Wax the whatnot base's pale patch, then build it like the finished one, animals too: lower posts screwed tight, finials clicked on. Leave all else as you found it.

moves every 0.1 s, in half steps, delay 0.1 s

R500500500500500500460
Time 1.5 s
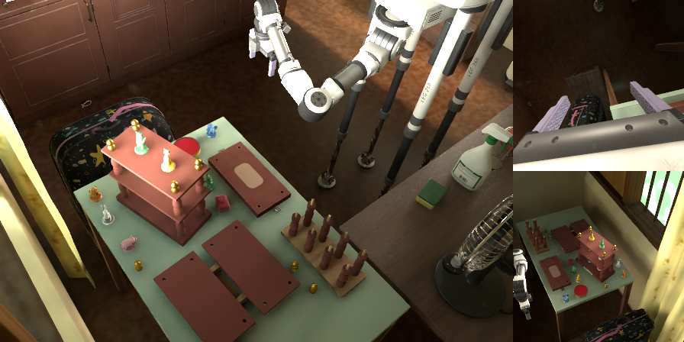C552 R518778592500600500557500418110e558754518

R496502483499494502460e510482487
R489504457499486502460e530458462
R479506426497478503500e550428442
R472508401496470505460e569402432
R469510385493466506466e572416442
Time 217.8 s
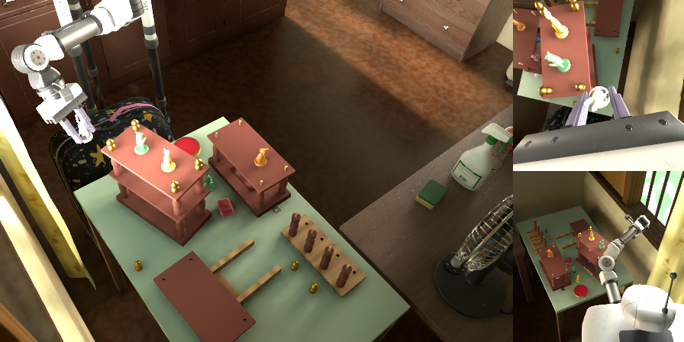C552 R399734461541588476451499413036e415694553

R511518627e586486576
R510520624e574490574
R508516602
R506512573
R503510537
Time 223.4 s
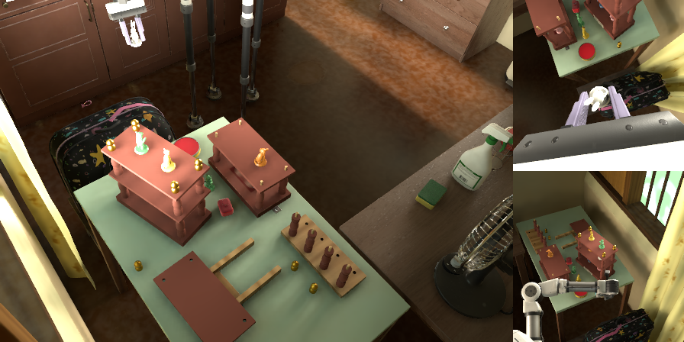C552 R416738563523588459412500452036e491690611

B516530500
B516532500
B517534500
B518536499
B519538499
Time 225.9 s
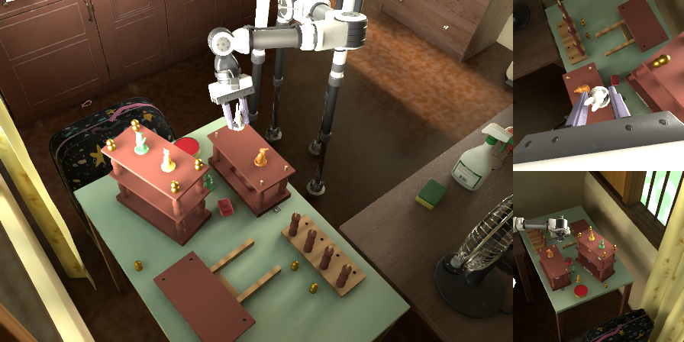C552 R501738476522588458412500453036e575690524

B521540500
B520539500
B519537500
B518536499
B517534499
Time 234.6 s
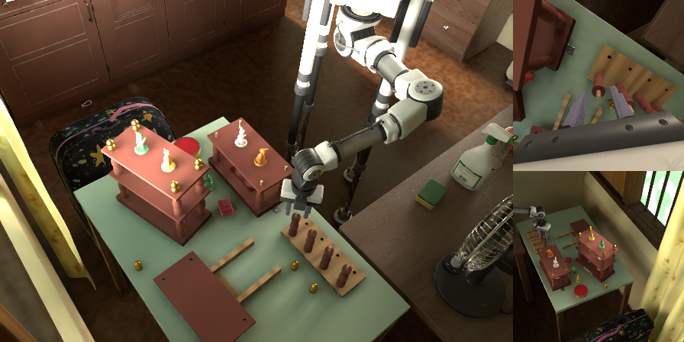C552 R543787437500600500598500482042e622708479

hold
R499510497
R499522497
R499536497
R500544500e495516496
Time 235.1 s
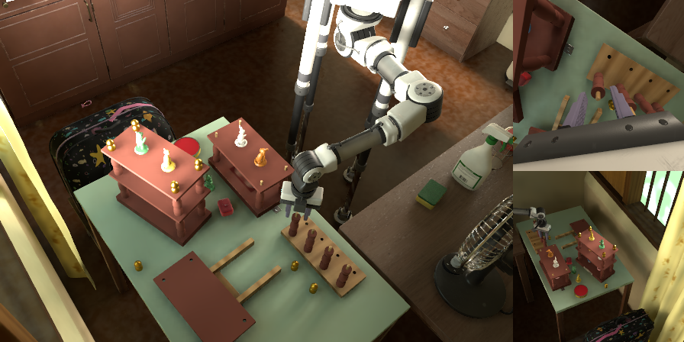C552 R543789436500600500598500482042e622709478

R500546500
R500544500
R500536500
R500524500
R500512500
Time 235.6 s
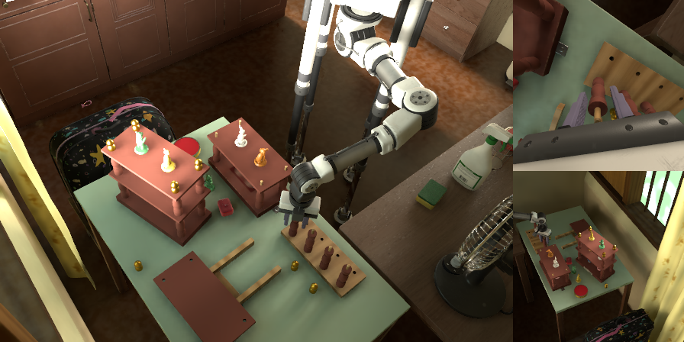C552 R543800436500600500598500482042e620715477

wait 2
R500500500500500500460
R500500500500500500460
R500500500500500500460
hold
R500500500500500500466
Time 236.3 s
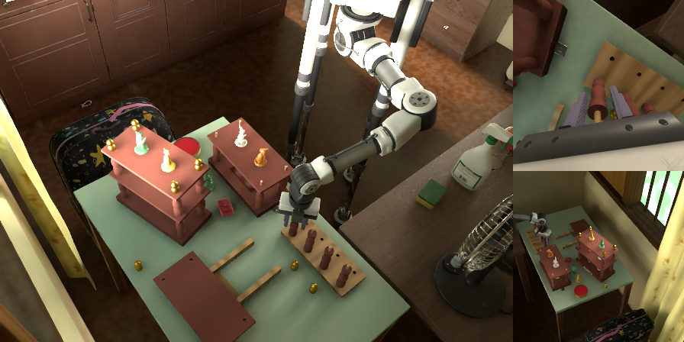C552 R543801436500600500598500482034e620716477

hold
hold
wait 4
R500486500
R497468501500498500500
R487446510500492500500e496468500
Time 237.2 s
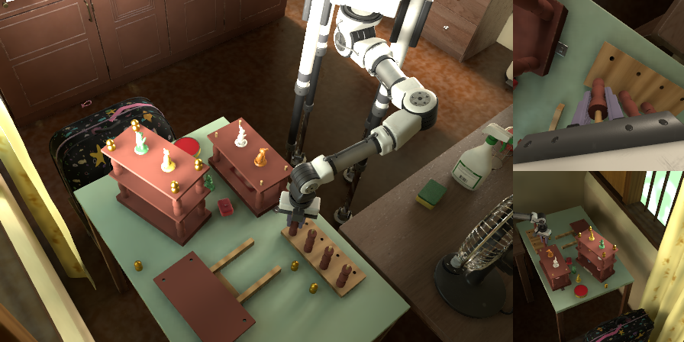C552 R543798436500600500598500483024e621714477

R475428520500484500500e489456500
R457412535500474500500e480446501
R444408545501466498500e472448500
R437406551503464499500e468446500
R437404551502462501500e463442503
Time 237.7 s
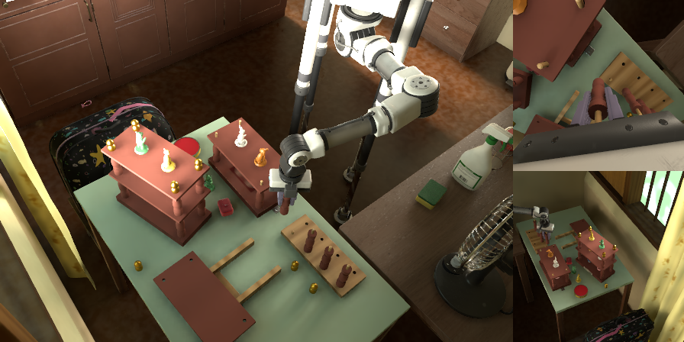C552 R533778444500600500600500504024e617704478

R437406551502462501500e459442506
R441414548500464500500e459462501
R457460533500474500500e473504492
R478510517500486500500e487526489
R493524506
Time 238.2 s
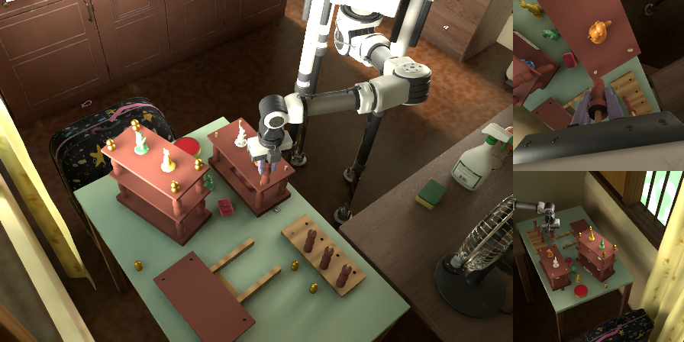C552 R519760455500600500594500533024e608694478

hold
hold
R500500500
hold
R499502504
R497502507
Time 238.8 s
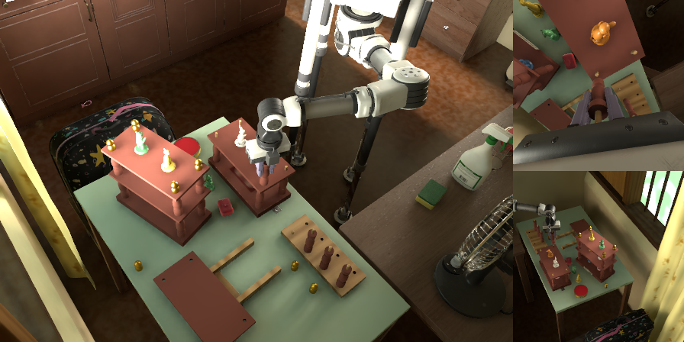C552 R519763456500600500594500534024e607696477

R496502509
R496502509
R496502509
R496502509
R496502509
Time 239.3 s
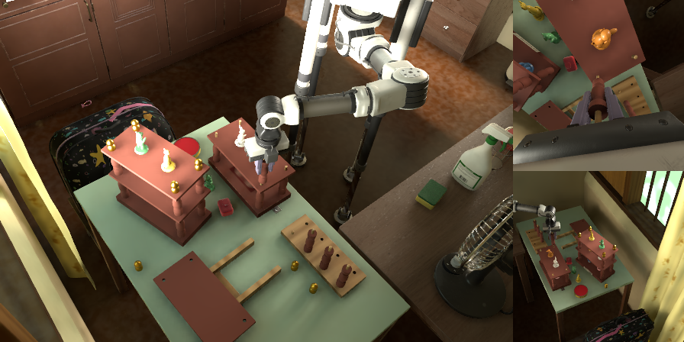C552 R518763458500600500594500534024e607696477

R497502507
R498506506
R499510502
R500512500
R500510500
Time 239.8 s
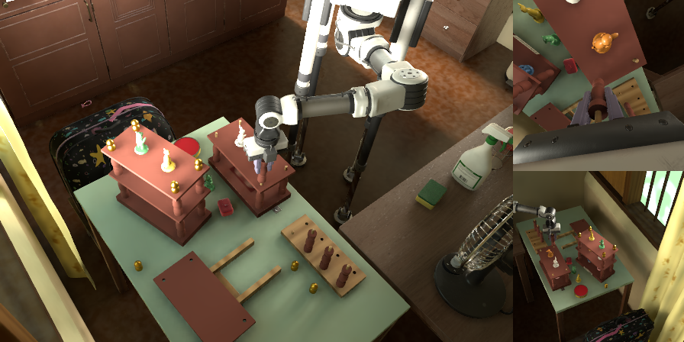C552 R517765460500600500594500534024e607697476

R500510500
R500512500
R500514500
R500512500
R500512500
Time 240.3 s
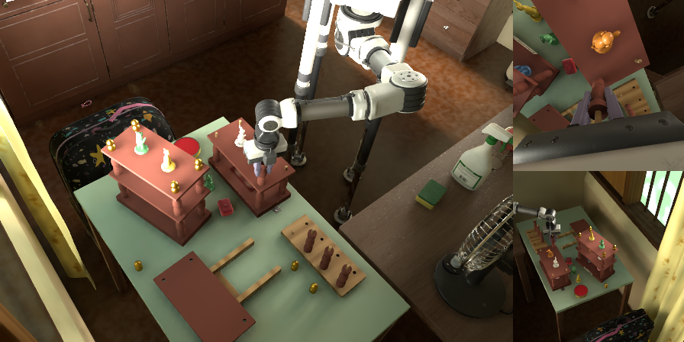C552 R517768459500600500594500534024e606699476

R500512500
R500508500
R500506500
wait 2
R500504500
R500502500502500501518
R500500500
hold
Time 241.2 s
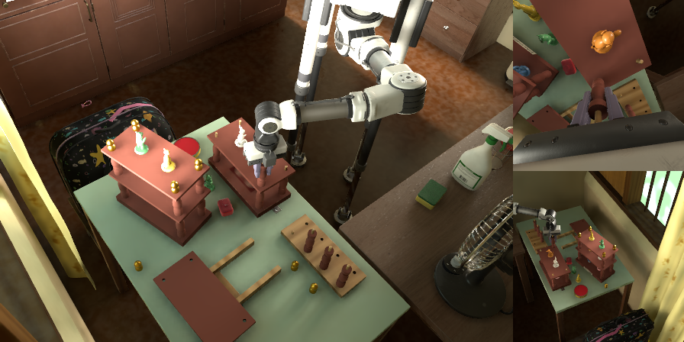C552 R517769459500600500594500534024e606700476

hold
hold
hold
hold
hold
R500472500e498478506
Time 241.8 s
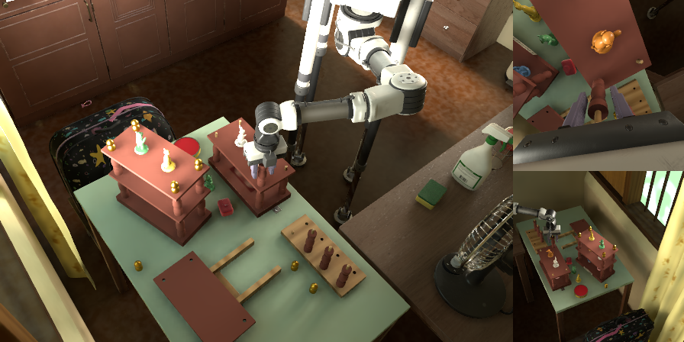C552 R517769460500600500594500534042e606700476

R500440500
R499408502500496500500
R501390503500492500500e500466511
R507382494500484500500e503472510
R521390480500478500500e506468513
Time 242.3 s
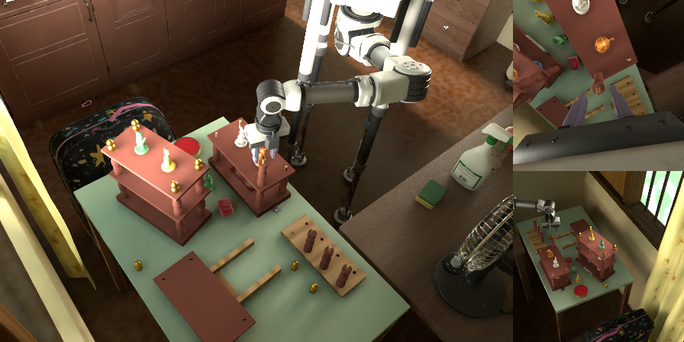C552 R518745459500600500592500539042e607691478

R545420455500472500500e522472515
R570456430501468498500e537484516
R584484417500466500500e544496515
R587496414500466500500e542504512
R587500414500466500500e535506509
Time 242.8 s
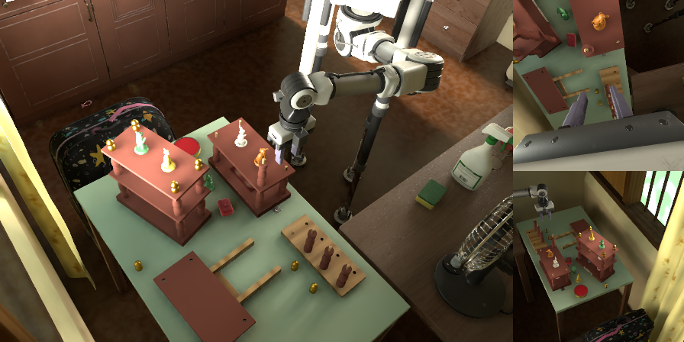C552 R533734444500600500579500562042e614687482

R584506415500466500500e528508506
R580530421500462500500e525518501
R566558433500460500500e522528498
R542590458499460497500e519538495
R518610481499464497500e514546491
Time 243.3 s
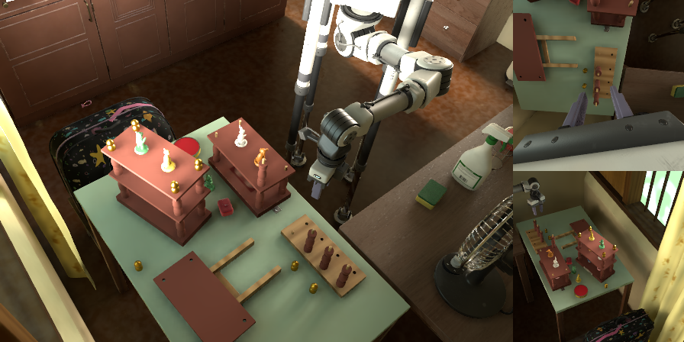C552 R554742424499600501553500585042e622691483

R501620496500466500500e513548490
R498624499500466500500e510550491
R500624500498466499500e504554489
R500618500498470499500e502554490
R500592500500480500500e502544494
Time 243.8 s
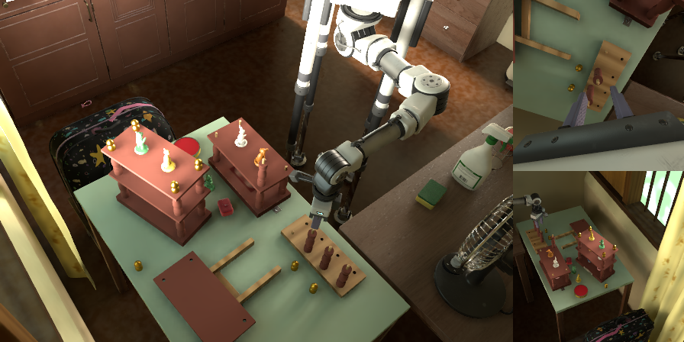C552 R554775423500600500524500597042e624704480

R500564500e498530495
R500532500500498500500
R500510500
hold
hold
R498510499
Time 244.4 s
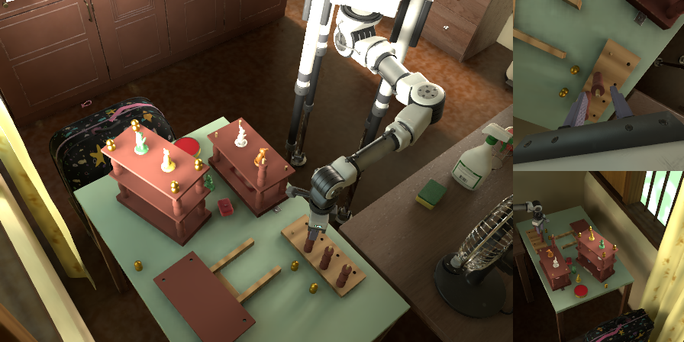C552 R554786423500600500518499598042e624711479

R498522499
R500536500
R501542498
R501546498
R500546500
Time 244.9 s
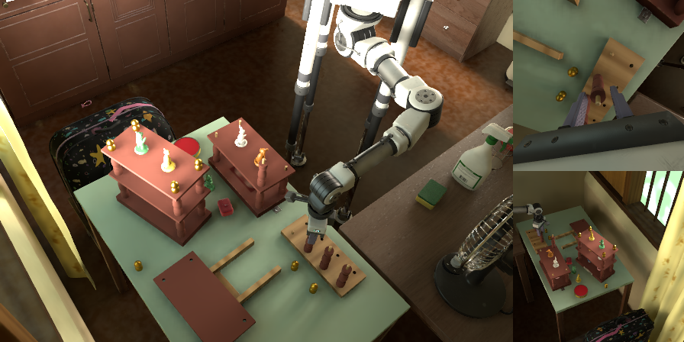C552 R554794423500600501518499598042e623717478

R500536500e498514499
R500524500e496504499
R500512500
hold
hold
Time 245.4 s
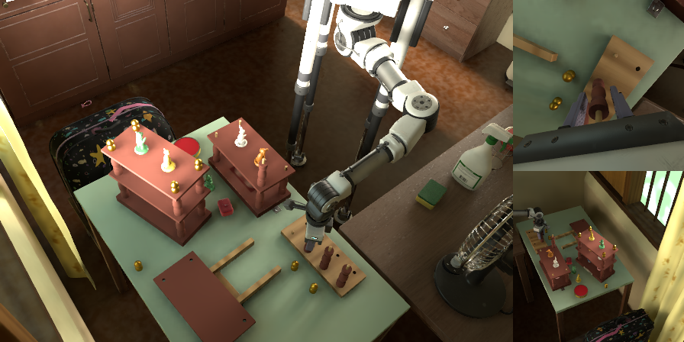C552 R554801423500600501518499598042e622719478

R500498500499500502460
R500498500499500502460
R500500500500500500460
hold
R500500500500500500471
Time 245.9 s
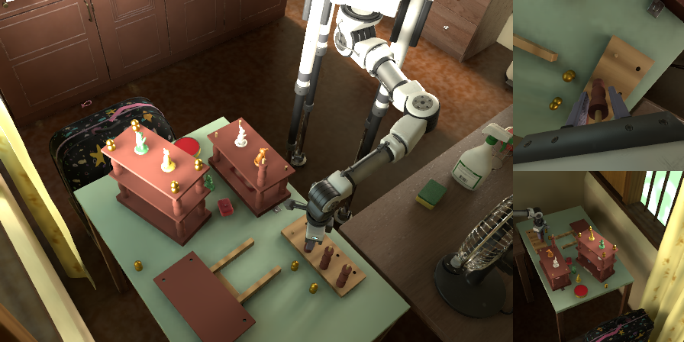C552 R554801423500600500518500598025e623719478

hold
hold
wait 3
R500486500
R499468502
R496442505500502500500
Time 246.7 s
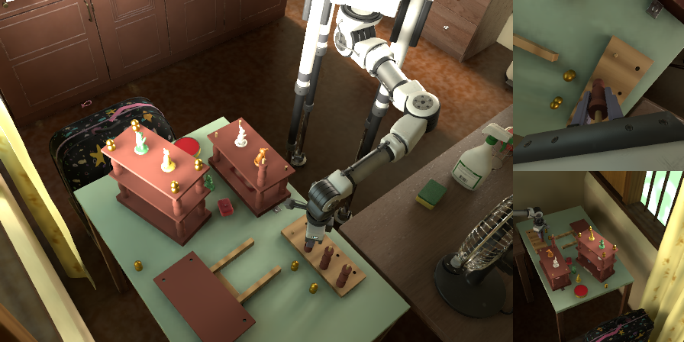C552 R554799423500600500518500598024e623719478

R491418512500504500500
R485398518500506500500e503440508
R480384524500508500500e499434508
R477378526500510500500e495436509
R477380527502510501500e492440510
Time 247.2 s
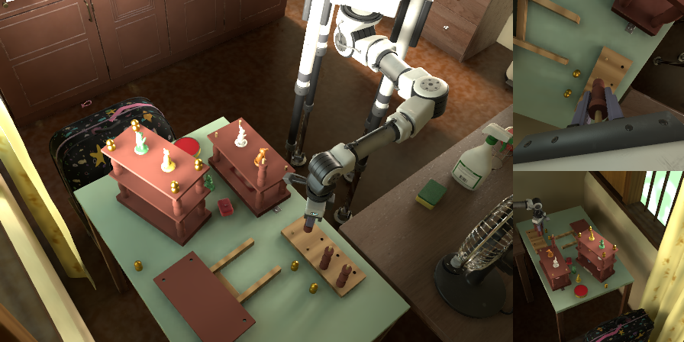C552 R551774427499600500523501597024e624707480

R477380527502510501500e487440510
R477380527501510498500e485444511
R477380526501508498500e484444513
R475382527500508500500e480446512
R469386535500512500500e476448512
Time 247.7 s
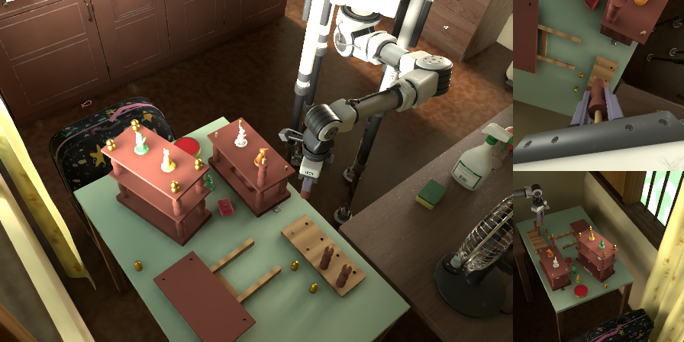C552 R545742434500600500531500595024e621691483

R459396546500514500500e469458507
R445418565502516501500e467482496
R432440577502518501500e462490492
R424466586501518498500
R420486591501518498500
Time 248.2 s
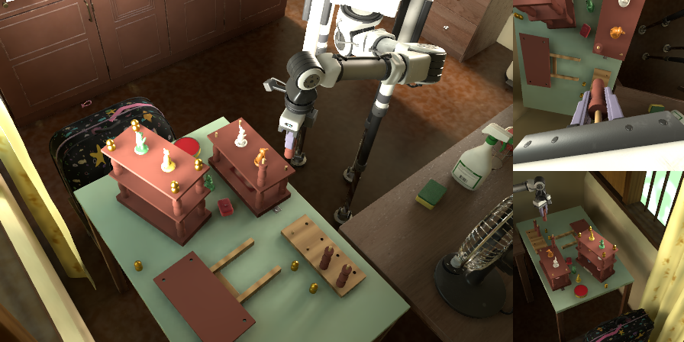C552 R531719450499600500544500590024e614682484

R416496594500518500500
R417500592500518500500e444486495
R417502592500520500500e439484498
R416504594502520501500e431494495
R419514593502520501500e423524483
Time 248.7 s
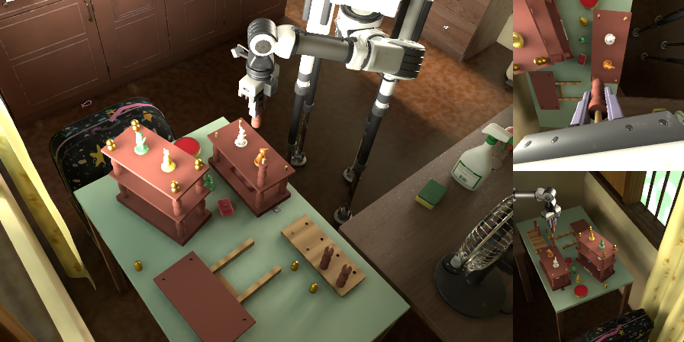C552 R506719477500600500561500580024e595678482

R421528587500520500500e420532484
R429554578500520500500e429530490
R440578567499522502500e442532490
R454598553501522503500e454542486
R463610539502520501500e463550486
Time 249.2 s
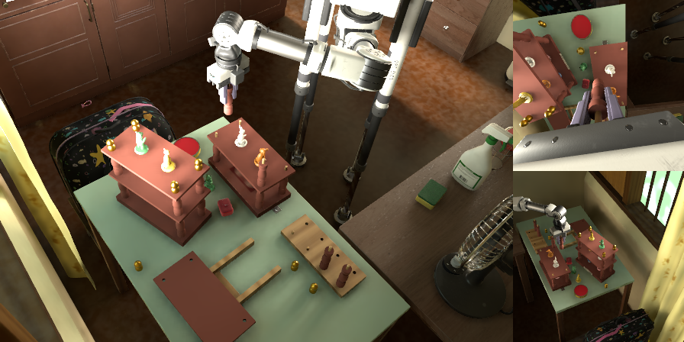C552 R489735497500600500575500566024e577687478

R471616530500518500500e466554487
R477614527499516502500e470554488
R485592518499510502500e480544490
R495564507e490532494
R499534502e497516497
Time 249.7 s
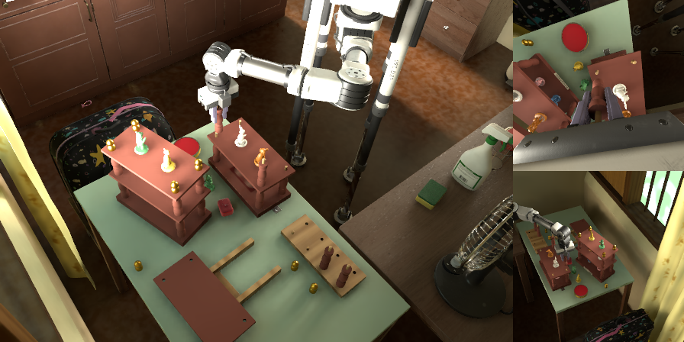C552 R483761503500600500582500557024e570699476

hold
hold
hold
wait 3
R497500503
R493502506
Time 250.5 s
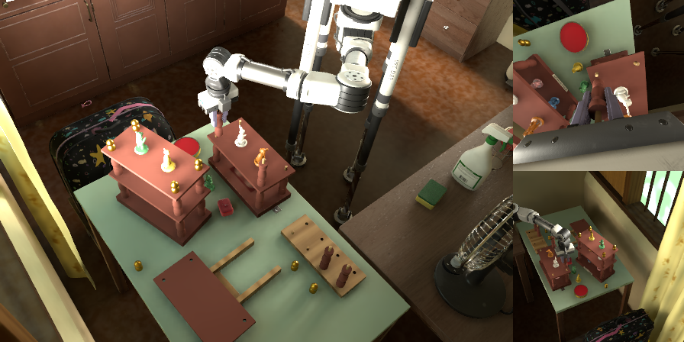C552 R484763503500600500582500557024e570700475

R495502509
R495502509
R495502509
R495502509
R495502509
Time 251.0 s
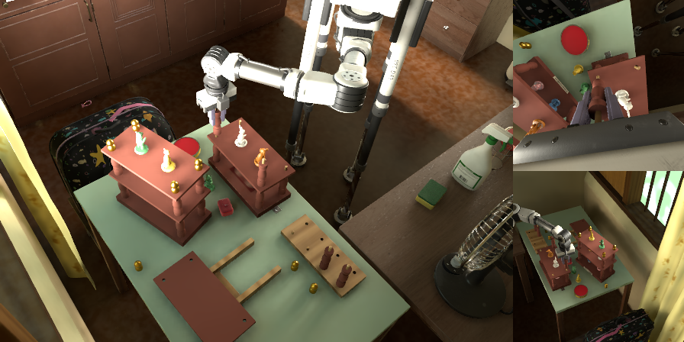C552 R482763505500600500582500557024e568700476

R495504507
R497508501
R500510500
R500510500
R500512500
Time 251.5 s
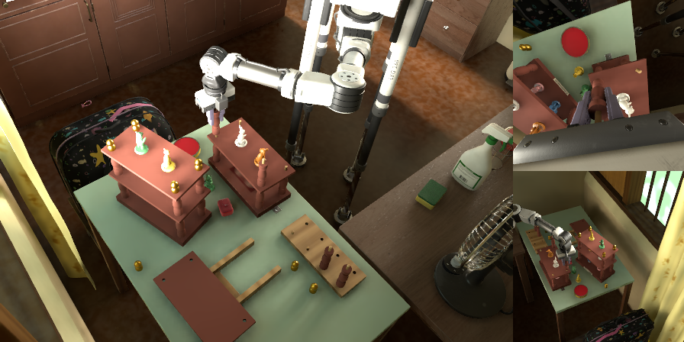C552 R481765506500600500582500557024e567701476

R500512500
R500512500
R500510500
R500510500
R500512500
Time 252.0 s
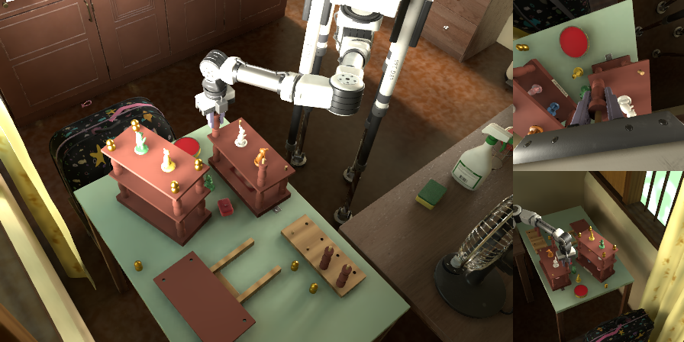C552 R481768506500600500582500557024e567703476

R500512500
hold
hold
R500502500
R500500500500500500518
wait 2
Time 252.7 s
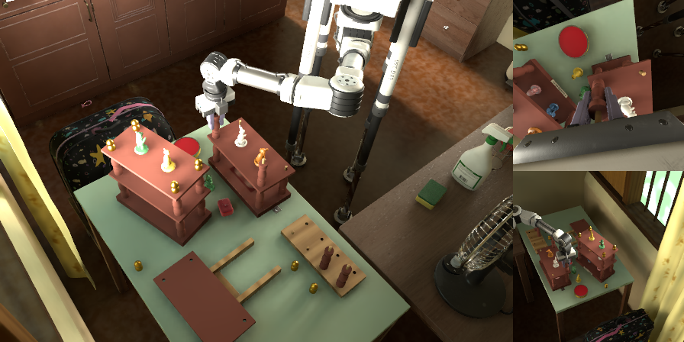C552 R481769506500600500582500557024e567704476

hold
hold
hold
hold
hold
R500470500e500480504
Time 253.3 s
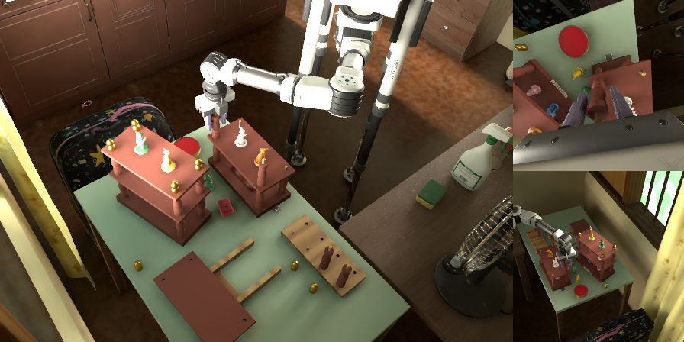C552 R481769506500600500582500557042e567704476

R501438498e506464507
R505406493500498500500e512452509
R515394484500492500500e522450509
R539420455500486500500e551464501
R566458425501480498500e580484492
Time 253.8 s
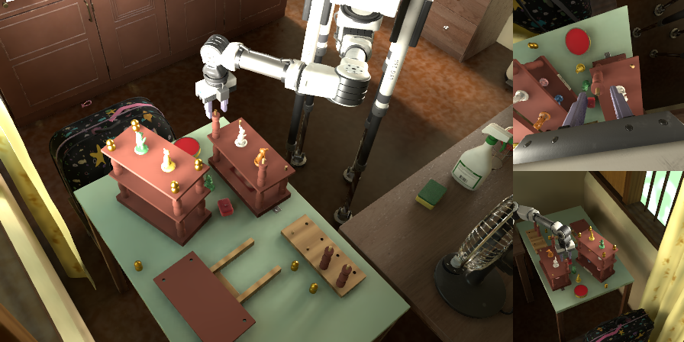C552 R483749504499600500580501560042e573693477

R579486406501476498500e594498489
R584498404500476500500e597502493
R584500406500476500500e595504498
R584500406500476500500e587506503
R582500403500476500500e579508507
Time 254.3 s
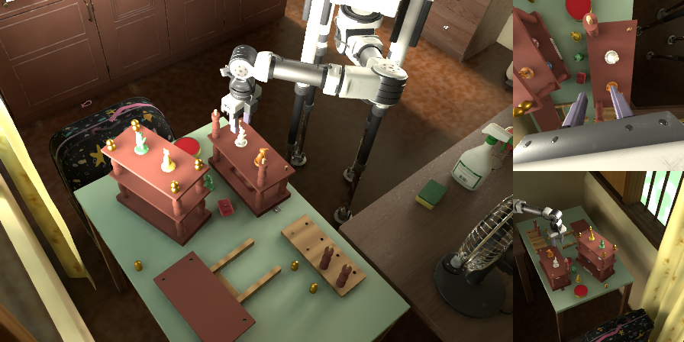C552 R502746482499600500567500575042e593693476

R582500403500476500500e574508509
R582500403501476498500e568508511
R584502404499476497500e558508512
R584502404498476499500e553504514
R582500405500476500500e546504514
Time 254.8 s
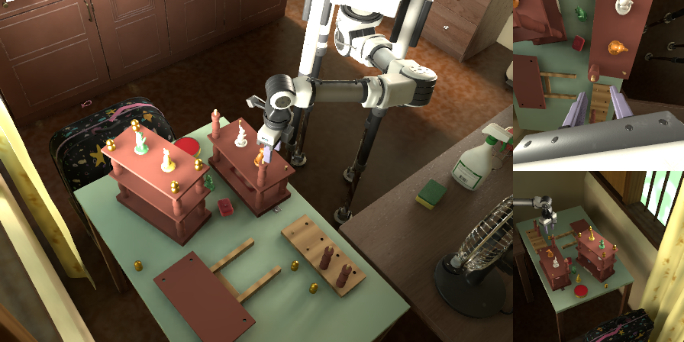C552 R525746456500600500548500588042e612695478

R582498405500478500500e538504513
R582500405498478499500
R584502404498476499500
R582510405500474500500
R575532411500472500500e509518499
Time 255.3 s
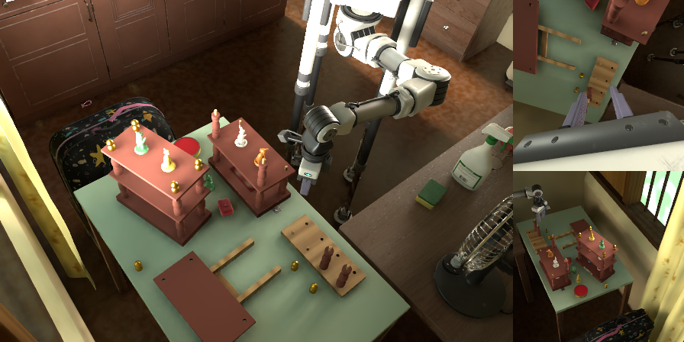C552 R547746430500600500528500596042e622698481

R567560421498472499500e506524496
R551588440498472499500
R533610459500474500500
R520622471500476500500e503560493
R514620480498478499500e497556490
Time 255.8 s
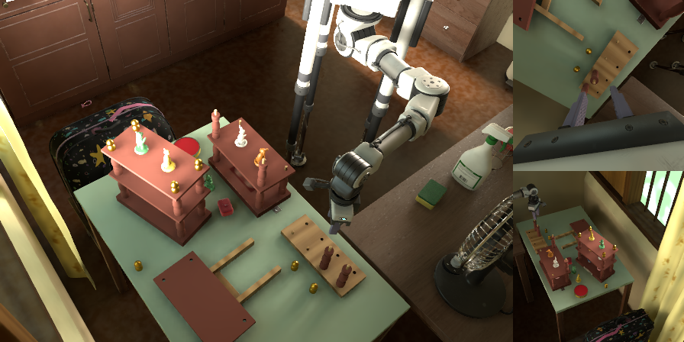C552 R563764412499600501503499600042e624708479

R509596488498484499500e500546496
R504568495e496534494
R500534500500498500500
hold
hold
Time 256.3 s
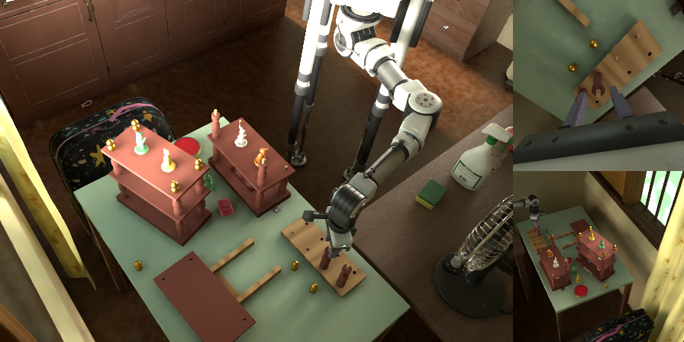C552 R565786409500600501492499600042e623718478

hold
R501510498
R501524498
R500536500
R500544500
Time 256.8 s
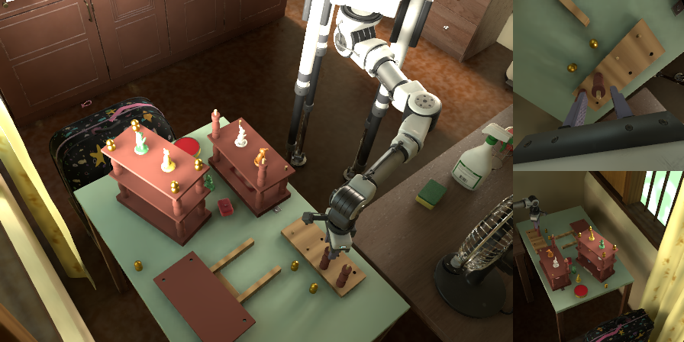C552 R565788409500600500492500600042e623719478

R500546500
R500546500
R500536500e494510498
R500526500e496506499
R500512500498500499500
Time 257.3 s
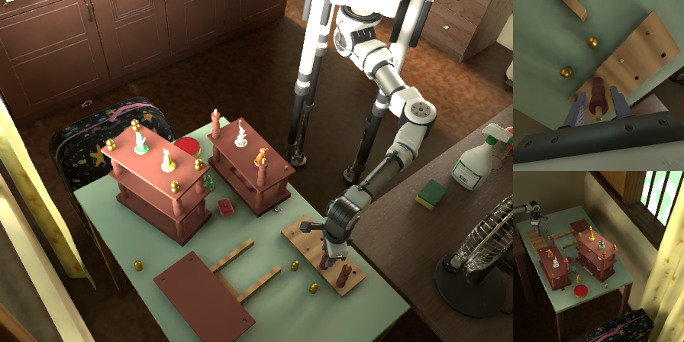C552 R565800409500600501492499600042e622725478

hold
hold
R500500500500500500460
R500500500500500500460
R500500500500500500460
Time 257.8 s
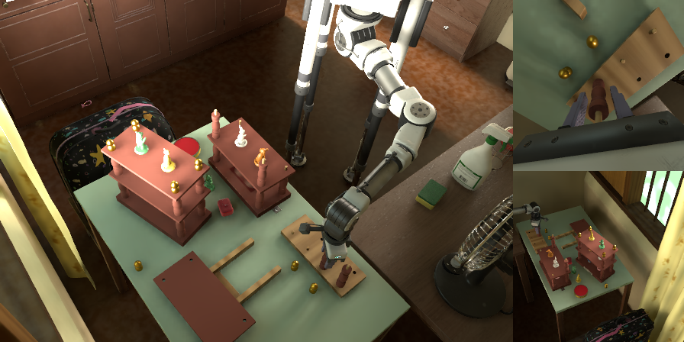C552 R565801409500600500492500600042e622726478

R500500500500500500464
hold
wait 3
R500486500
R499468504500502500500
R491450522500508500500
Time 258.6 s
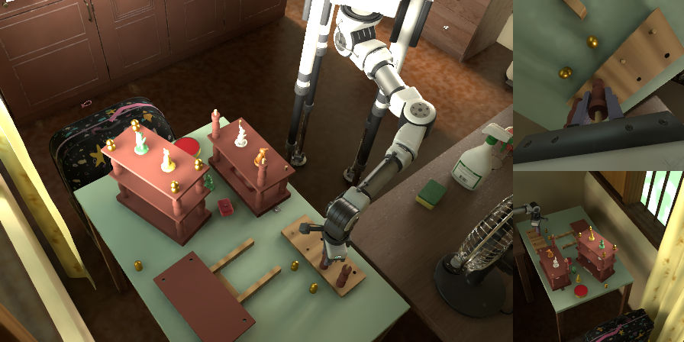C552 R565799409500600500492500600024e623724478

R482438547500516500500
R470434572500526500500e531456514
R462436593503534499500e530456516
R458438604503538499500e528458517
R457438606502538501500e522462515
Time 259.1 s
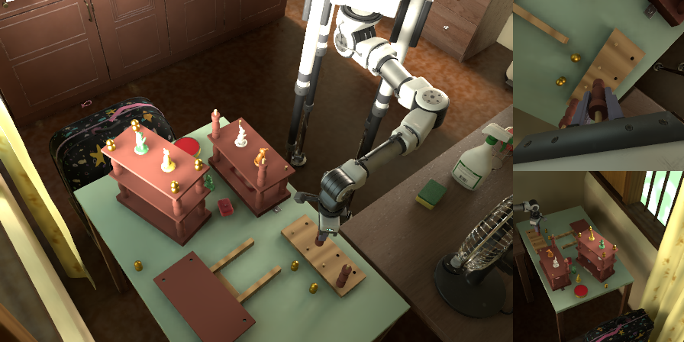C552 R559785423500600499510501600024e629716481

R457440606502536501500e515464512
R456438603502538501500e509462510
R457438606503538499500e500464506
R457438606503538499500
R455440605502538501500
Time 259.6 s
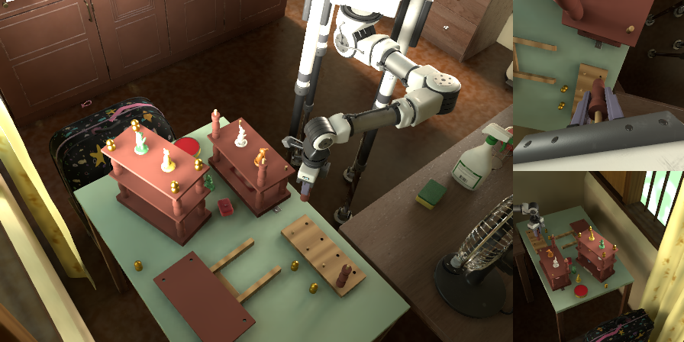C552 R548768451500600499543500590024e633706484

R458446597502536501500
R471484568502524501500
R486520535500512500500
R493526512
R497510503502502501500
